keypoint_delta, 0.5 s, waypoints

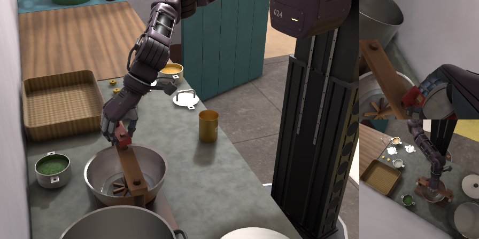R -139 583 817, -3 100 5, -78 1 -62, 23, tips 13 22 104, 13 58 105, 2 57 105, -10 55 102, -23 55 92. Base. Camera 782, -1 55 84, 100 1 0

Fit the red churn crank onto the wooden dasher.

R500501499505499504494499496t500496500i499504500m500504500r500505500l500505500 B500500500
